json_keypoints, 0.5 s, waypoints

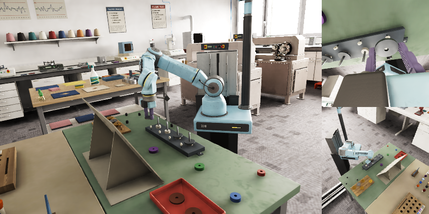R 415 -278 106, 0 0 -100, -64 -76 1, 47. Base. Camera 1408 132 481, -90 -32 -29, -31 95 -8
{"arm": {"points": [415.6, -277.5, 225.7, 436.7, -252.5, 105.5, 393.6, -303.6, 105.9]}, "base": [0.0, 0.0, 0.000]}

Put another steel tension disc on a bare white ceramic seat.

{"arm": {"points": [421.4, -187.7, 228.0, 439.9, -165.4, 107.9, 401.9, -210.5, 108.1]}}
